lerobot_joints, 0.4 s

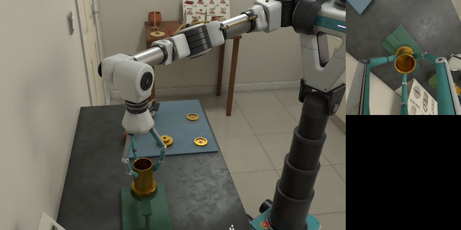R joints 78 15 -63 39 -116 96 120, 719 -111 186, 0 0 -100, 16 99 0, 50, tips 0 -28 198, 32 17 199, -24 18 198. Torso joints 493. Base. Camera 1084 532 831, -51 -68 -53, -80 60 0
{"j1.pos": 78.3, "j2.pos": 14.5, "j3.pos": -63.1, "j4.pos": 39.5, "j5.pos": -115.8, "j6.pos": 95.6, "j7.pos": 120.1, "grip.pos": 29, "thumb_x.pos": 0.0, "thumb_y.pos": -28.4, "thumb_z.pos": 197.7, "index_x.pos": 32.4, "index_y.pos": 17.1, "index_z.pos": 199.4, "middle_x.pos": -23.6, "middle_y.pos": 18.0, "middle_z.pos": 198.3, "t1.pos": 493.2, "forward.pos": 0.0, "left.pos": 0.0, "turn_left.pos": 0.0}

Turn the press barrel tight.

{"j1.pos": 78.5, "j2.pos": 14.4, "j3.pos": -63.4, "j4.pos": 39.1, "j5.pos": -115.4, "j6.pos": 95.5, "j7.pos": 118.4, "grip.pos": 20, "thumb_x.pos": 0.0, "thumb_y.pos": 12.3, "thumb_z.pos": 181.8, "index_x.pos": -29.9, "index_y.pos": -10.8, "index_z.pos": 169.3, "middle_x.pos": 29.3, "middle_y.pos": -15.9, "middle_z.pos": 169.4, "t1.pos": 493.2, "forward.pos": 0.0, "left.pos": 0.2, "turn_left.pos": 0.0}
